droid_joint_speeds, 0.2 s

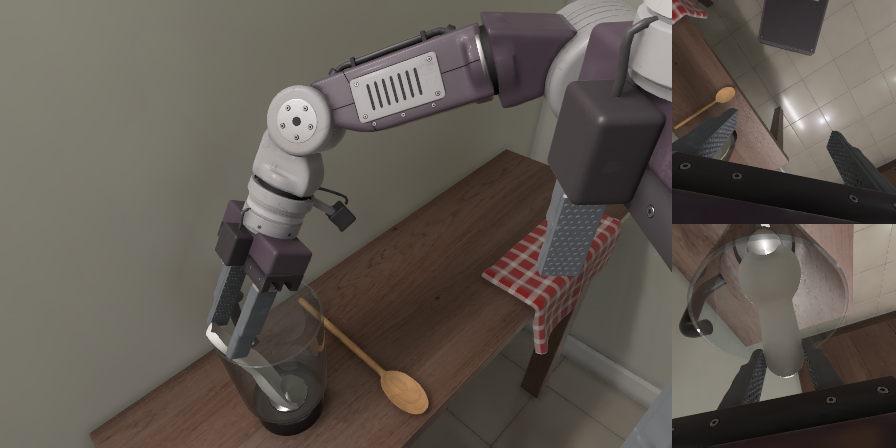R joints 3 68 40 28 50 -56, 696 -133 216, 42 33 -84, -62 79 0, 46. L joints -25 20 72 0 88 25, 406 28 429, 0 0 -100, 0 100 0, 110. Torso joints 722. Camera 521 177 635, 9 -76 -64, -100 -6 -7

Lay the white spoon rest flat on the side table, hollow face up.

[0.00, 0.01, -0.04, -0.02, 0.02, 0.02, 0.68, 0.00, 0.00, 0.00, 0.00, 0.00, 0.00, 0.00, 0.000]
